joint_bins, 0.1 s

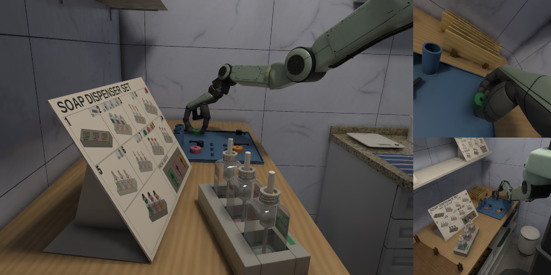R joints 30 49 38 22 -56 -38, 781 -316 27, 0 0 -100, 100 1 0, 33, tips 20 30 148, 31 83 150, 8 82 150, -13 48 74. Torso joints 635. Base. Camera 295 766 341, 36 -89 -28, -92 -39 4

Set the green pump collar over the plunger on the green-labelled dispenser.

128 128 127 128 129 128 40 128 128 128 128 128 128 128 128 128 128 129 127 135 128 128 128
